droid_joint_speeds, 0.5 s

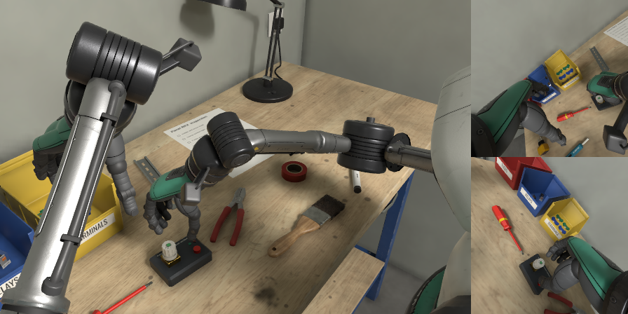R joints 83 14 -64 98 -133 92 -129, 515 73 106, -2 -1 -100, 94 34 -2, 44, tips 15 17 124, 21 76 125, 4 76 126, -12 77 122, -27 79 109. L joints 119 55 -72 107 82 -97 50, 492 201 293, 0 0 -100, -100 0 0, 96, tips 15 12 123, 21 -106 124, 4 -106 125, -13 -107 122, -28 -104 102. Torso joints 228. Camera 95 410 626, 53 -63 -57, -77 -63 -1

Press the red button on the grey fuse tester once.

[-0.07, 0.31, 0.12, 0.40, 0.31, 0.27, 0.06, 0.54, 0.000, 0.000, 0.000, 0.000, 0.000, 0.000, 0.000, 0.000, 0.000, 0.000, 0.000, 0.000, 0.000, 0.000, 0.000, 0.00, 0.01, 0.00, 0.00, 0.00, 0.00, 0.00, 0.00, 0.000, 0.000, 0.000, 0.000, 0.000, 0.000, 0.000, 0.000, 0.000, 0.000, 0.000, 0.000, 0.000, 0.000, 0.000, 0.000]
